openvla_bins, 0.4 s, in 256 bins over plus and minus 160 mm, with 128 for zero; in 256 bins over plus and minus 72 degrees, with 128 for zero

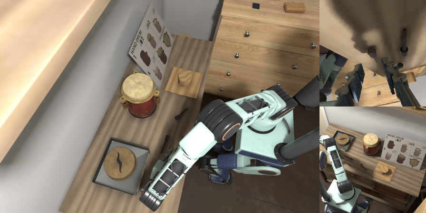R 75 223 895, 36 -31 88, -89 -38 24, 37. Base. Camera 950, -2 -48 -88

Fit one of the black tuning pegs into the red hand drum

131 132 144 128 126 126 68 128 128 128
